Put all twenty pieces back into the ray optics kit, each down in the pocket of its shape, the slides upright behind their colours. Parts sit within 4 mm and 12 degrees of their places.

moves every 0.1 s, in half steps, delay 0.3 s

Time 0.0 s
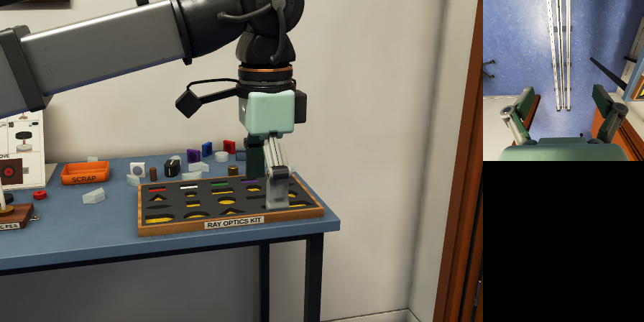C519 R508558387500600500478500598096e484507381

hold
B503500500
B510500500
B520500500
B531500500
B541500500
B549499501
B555499501
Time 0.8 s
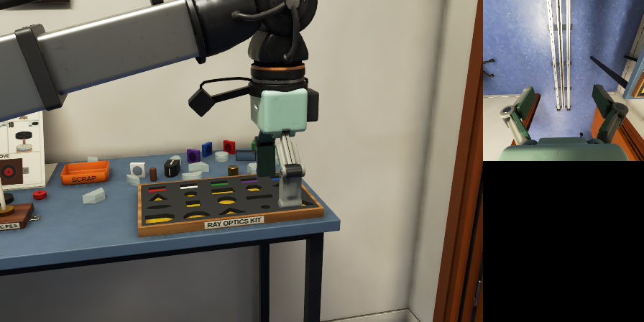C519 R513558388500600500478500598096e488507382

B561500500
B565500500
B567499500
B568499501
B568500501
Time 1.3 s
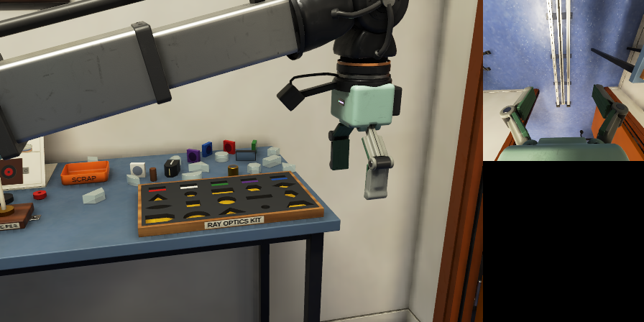C519 R542558395500600500478500598096e515507388

B565500500
B561499500
B556499500
B550500501
B542500501
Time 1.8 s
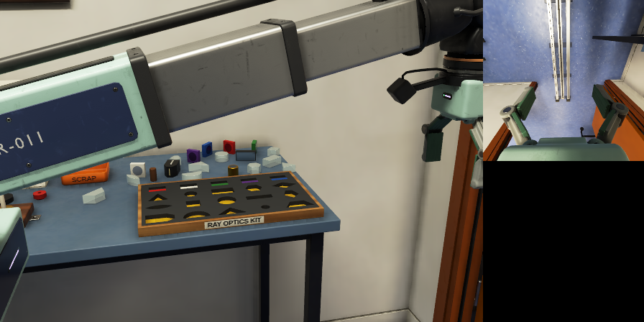C519 R577558403500600500478500598096e550507396

B532500500
B522500500
B512499500
hold
hold
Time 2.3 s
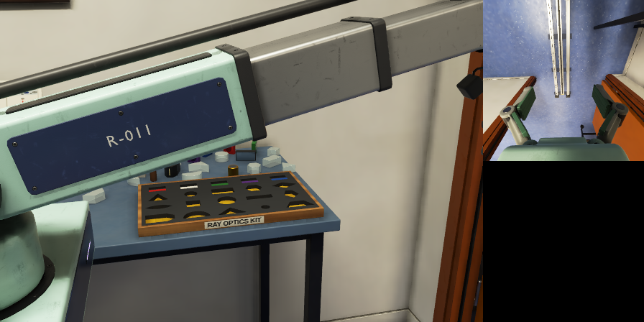C519 R600559408500600500478500597096e575507401

hold
hold
hold
hold
R490502524500496500460
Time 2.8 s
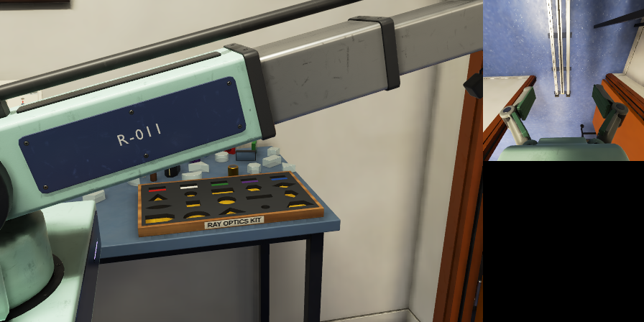C519 R601558408500600500478500597096e578507402

R480506550500494500460
R466510585500490500460
R457512608500486500500
R451514623500484500500
R447516632500482500460
R444516635500482500473
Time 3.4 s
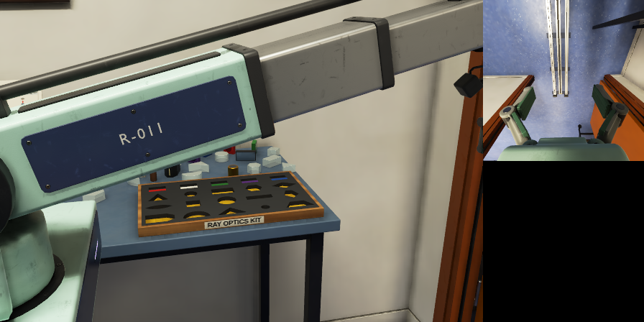C519 R599559414500600500475500597096e575508407

R443516637502482501500
R443516637502482501500
R445516637502482501500
R445518637500482500500
R445518637500482500500
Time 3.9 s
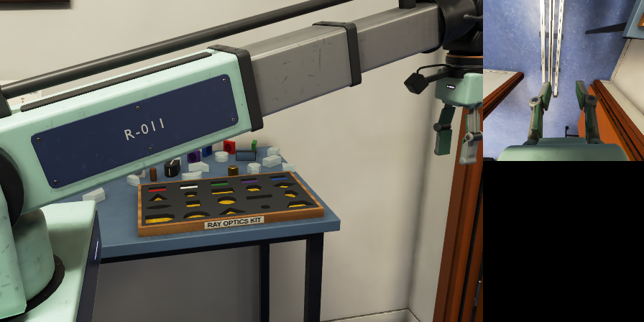C519 R588562440500600499464501593044e566510429

R445518637500482500500
R445518637502482501500
R445518637502482501500
R446518636502482501500
R446520636502482501500
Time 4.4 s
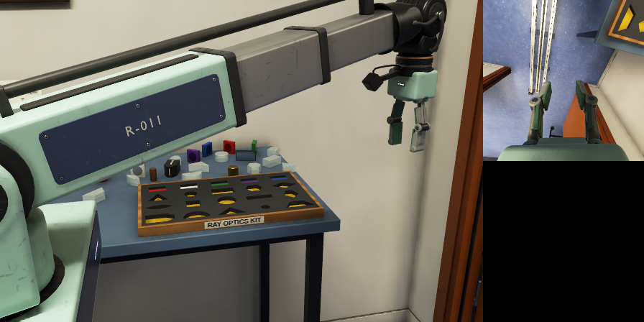C519 R577566467500600499453501588044e557513453

R446520636502482501500
R443522637500482500500
R443522637500482500500
R443522637500482500500
R445522637502482501500
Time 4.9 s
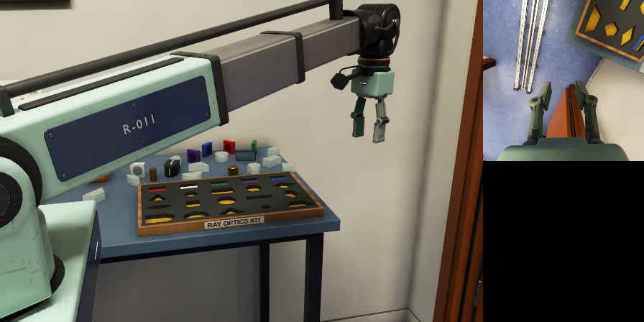C519 R566569494500600500442500582044e548516477

R445522637502482501500
R446524636502482501500
R446526636500482500500
R446526636500482500500
R446526636500482500500
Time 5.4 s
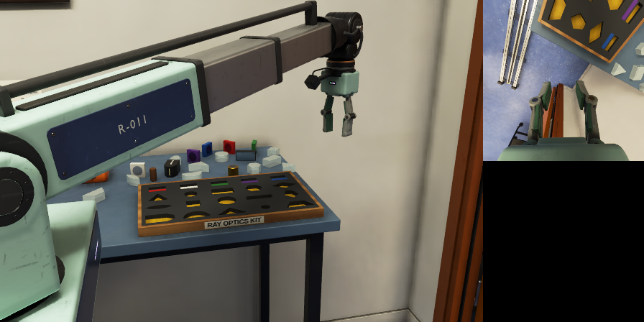C519 R555574521500600500432500574044e539520502

R446528636502482501500
R444530635502482501500
R444534635502482501500
R444534635500482500500
R446536634500482500500
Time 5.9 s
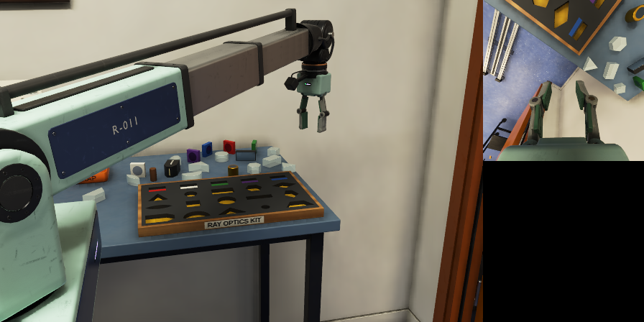C519 R544579548500600499424501565044e531524527

R447542632500482500500
R448546630502482501500
R451552623502484501500
R455554613502484501500
R464556589500488500500
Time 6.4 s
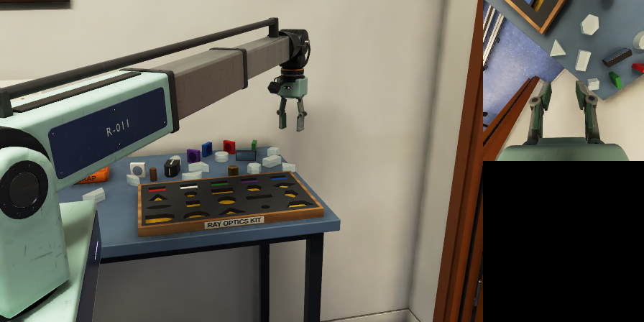C519 R533586574500600499416500555044e522530552

R472554564500492500500
R485542537
R492530520
R496518509
hold
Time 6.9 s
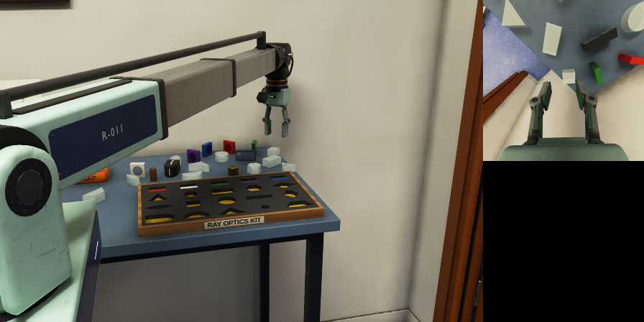C519 R524596595500600499411500546044e515540572

R498504499500498500500
hold
R500500500
hold
hold
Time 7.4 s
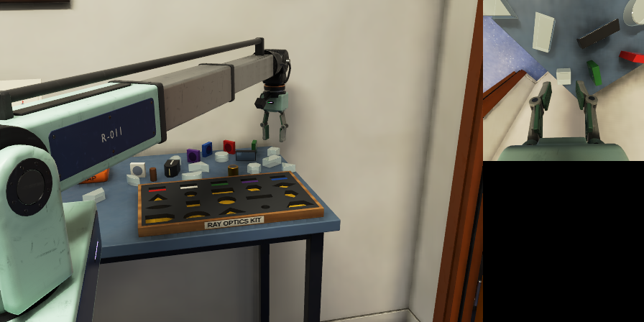C519 R523600598500600500411500546044e514543574

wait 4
R498518499
R496536499
R496546499500502500500
R498544499
R500532500
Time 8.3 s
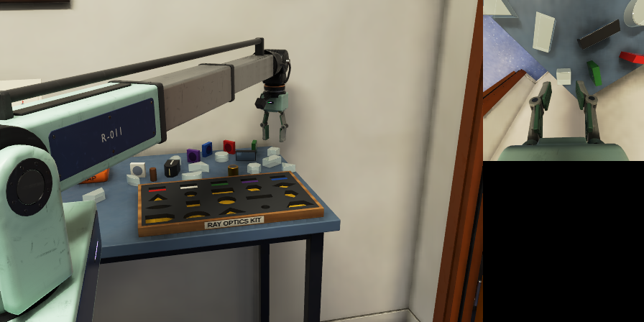C519 R523601597500600500411500545044e514544574

R500524500
hold
hold
hold
R500500500500500500460
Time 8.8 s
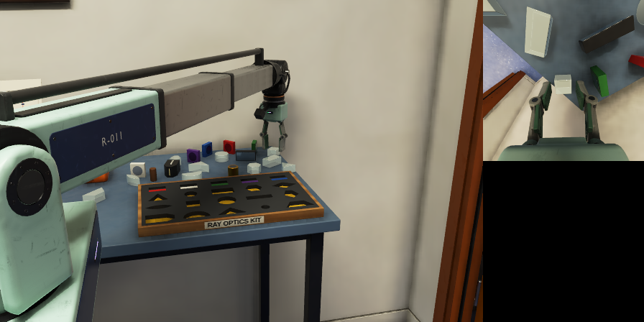C519 R523608597500600500411500546044e514550574

R500500500500500500460
R500500500500500500460
R500500500500500500465
hold
hold
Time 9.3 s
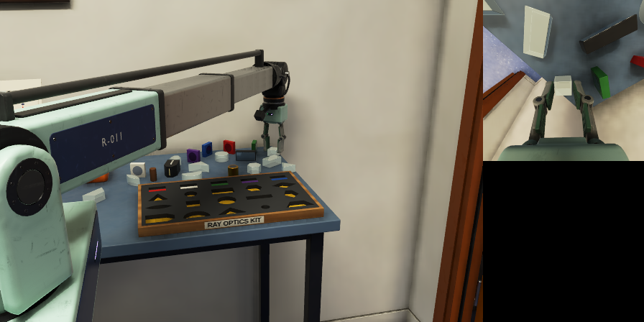C519 R523609597500600500411500546029e514551574

R498488495500498500500
R494468487
R482452465500492500500
R465448432500486500500
R450456405500482500500
R441464384500478500500
R436474375500476500500
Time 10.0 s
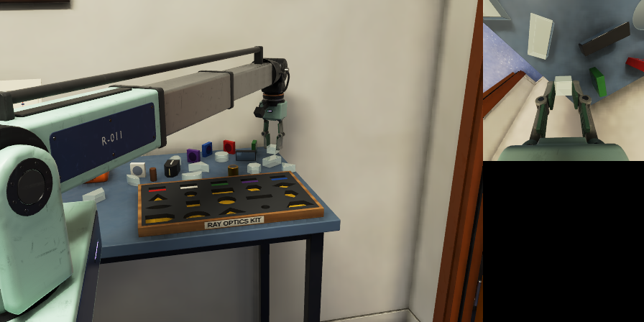C519 R522605595500600500411500545029e513548572

R433484372500476500500
R432490369500476500500
R434492370500474500500
R434494370499474502500
R434496370497474501500
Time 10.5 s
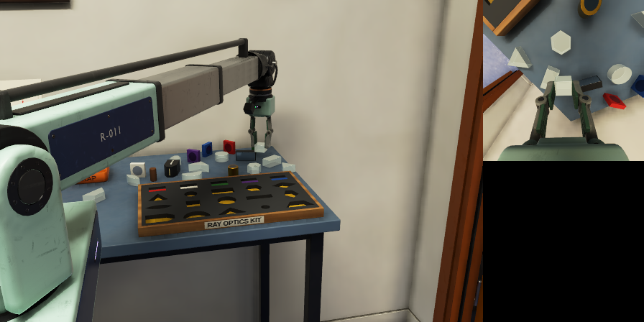C519 R511598574500600500405500531029e502542550

R432498369497476501500
R432500369500476500500
R432500369500474500500
R432500369500474500500
R432500369500474500500
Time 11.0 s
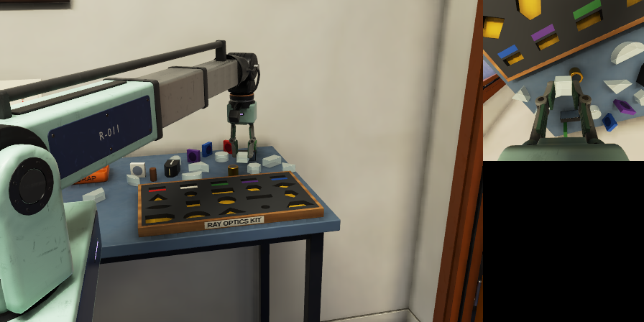C519 R498597548500600500401500514029e489541524

R432502369500476500500
R432502369500476500500
R432504369497476501500
R437504378497476501500
R444506392497478501500
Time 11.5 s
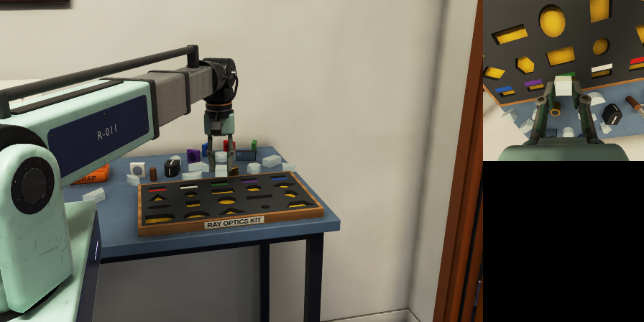C519 R484597522500600501400500497029e476541498

R458510416500484500500
R472516446500490500500
R485520473
R494518489
R499512497
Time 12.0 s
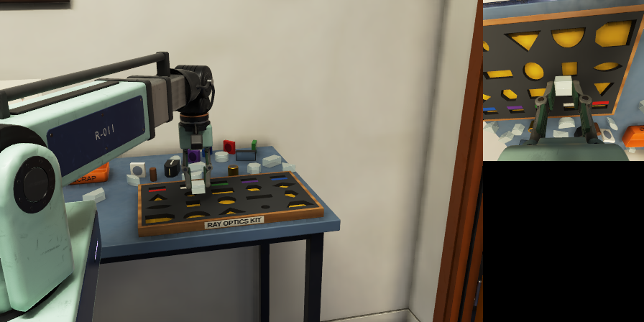C519 R473598499500600500402500481029e465542475

hold
R500502500
hold
hold
hold
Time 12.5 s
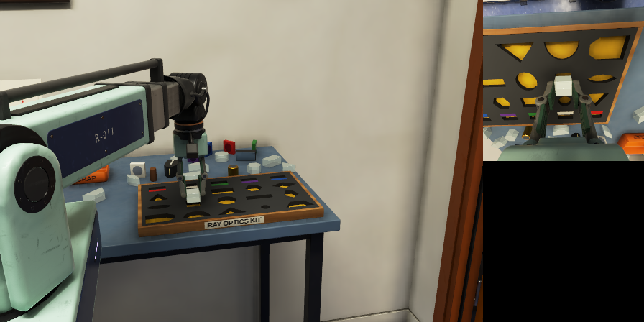C519 R471601495500600500402500479029e464544471

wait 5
R500506500500498500500
R500510500
R500516500
R500518500
R500520500
R500520500
R500514500
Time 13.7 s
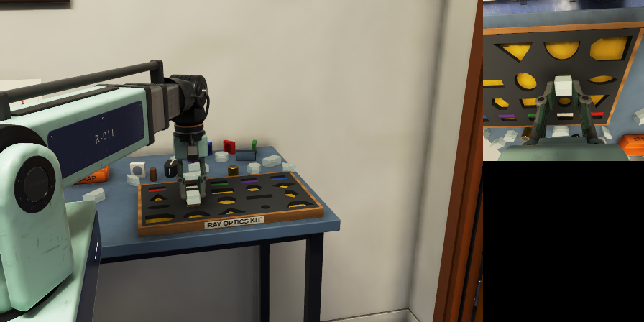C519 R471603495500600500402500479029e464545471

R500508500
hold
hold
hold
R500502500500500500511
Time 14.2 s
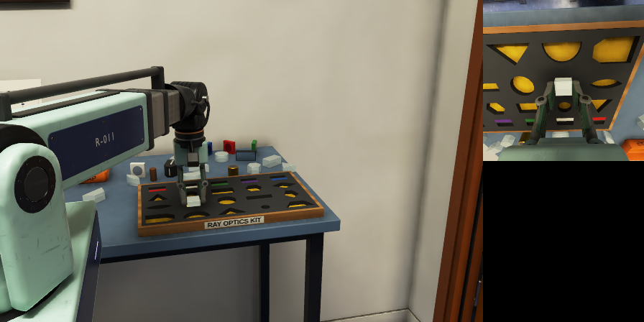C519 R471606495500600500402500479029e464548471

hold
hold
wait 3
R500496500
R497474503
R493450508
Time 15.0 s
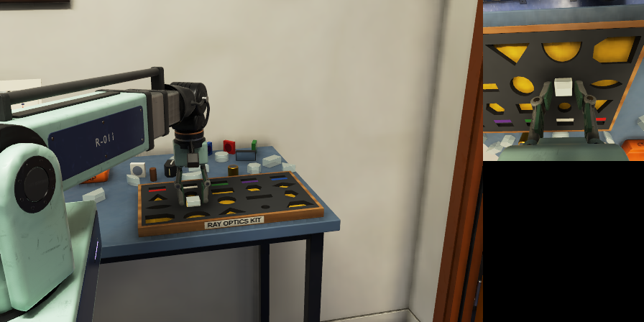C519 R471606495500600500402500479040e463548471

R471434529500498500500
R449434553
R424452577
R409474593500498500504
R400490600500496500500
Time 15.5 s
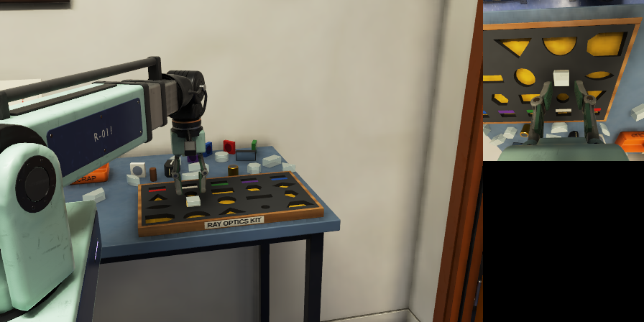C519 R469599497500600500402500478040e462543472

R396498603
R396500605499496502500
R396500605
R395500607499496502500
R396500605
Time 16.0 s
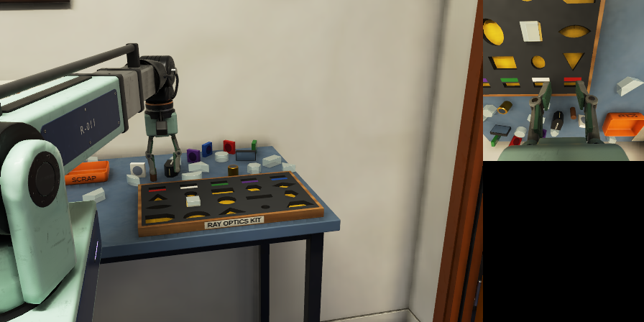C519 R450594516501600500403501476044e448538489

R396500605502496501500
R396500605
R396500605502496501500
R395502607
R395502607
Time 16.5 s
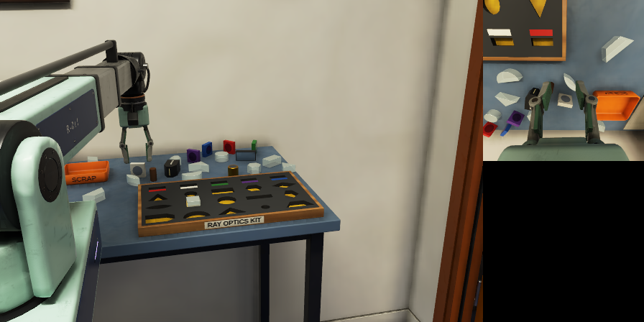C519 R430594536500600499403500474044e431538510

R397504605500498500500
R397506605500496500500
R398508604
R402510601
R406512594501498503500
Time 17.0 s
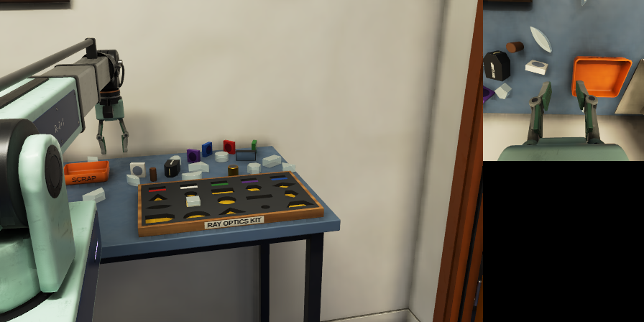C519 R409595557501600500404500472044e413538530

R421516578
R437520561502498501500
R460520540
R475516525
hold
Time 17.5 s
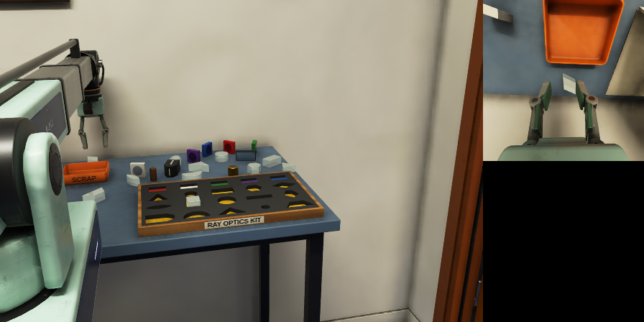C519 R390597575500600500404500471044e396540550

R496506505
hold
hold
hold
hold
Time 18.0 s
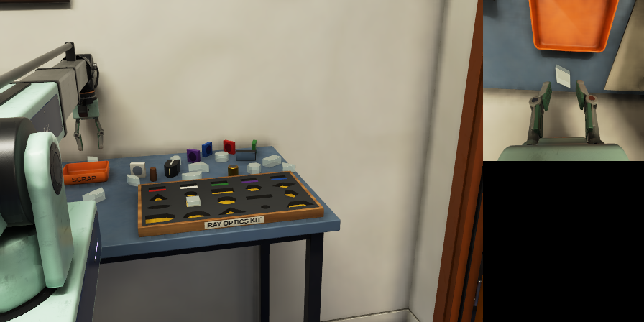C519 R386600580500600500405500470044e391543555

R501518498500498500500
R501536498
R501548498
R500546500500498500500
R500536500
R500526500
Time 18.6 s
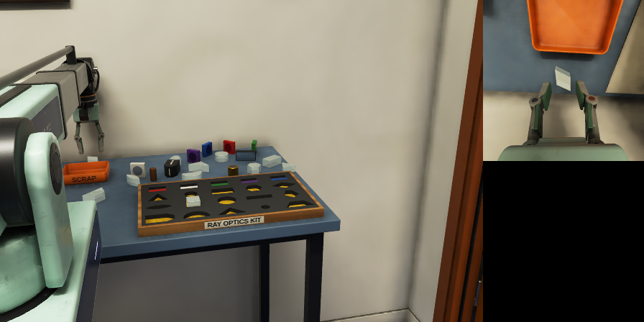C519 R386603579500600500405500469044e391545555

hold
hold
hold
R500500500500500500460
R500500500500500500460
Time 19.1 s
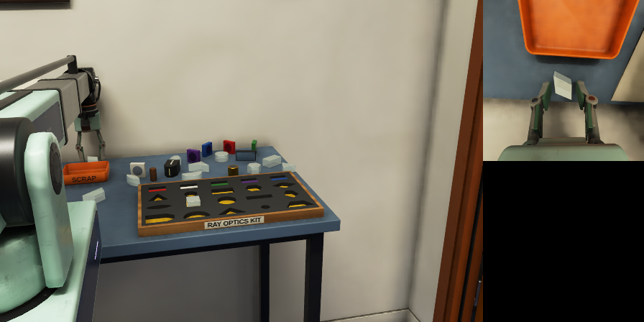C519 R386609579500600500405500469044e391551555

R500500500500500500460
R500500500500500500464
hold
hold
R504488500
R510464497500498500500
